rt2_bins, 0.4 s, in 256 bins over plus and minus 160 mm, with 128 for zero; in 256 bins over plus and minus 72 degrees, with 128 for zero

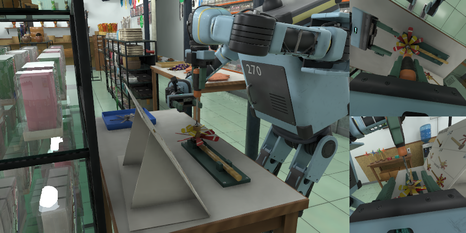R 379 -60 150, 2 100 0, 100 -2 1, 70. L 373 1 243, 3 0 -100, -21 98 0, 29. Base. Camera 800 932 432, -32 -90 -29, -94 34 -2

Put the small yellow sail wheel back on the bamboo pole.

0 128 128 128 128 128 128 94 129 130 128 129 129 44 255 128 128 128
